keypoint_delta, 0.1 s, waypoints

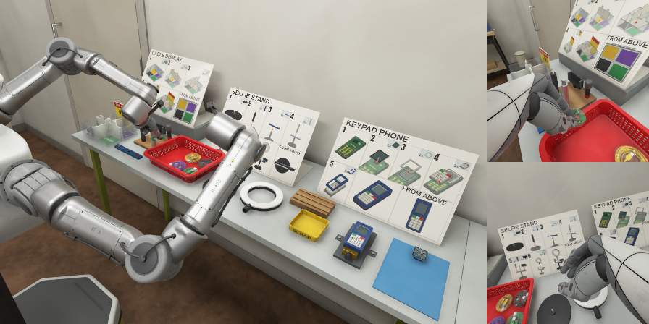R -5 466 874, -33 71 63, 88 0 47, 16, tips 16 35 134, 26 67 135, 7 67 135, -11 43 71. L -319 595 1165, 40 86 31, 61 0 -79, 0, tips 17 -40 135, 18 -57 136, 7 -48 68, -11 -46 60. Base. Camera 705, 3 52 85, 100 -5 0

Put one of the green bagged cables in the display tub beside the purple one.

R501500501502500501494500497t500500500i500499500r500500500 L455478500487509490488509491t503479492i504521491m500501500r500501500 B500501500
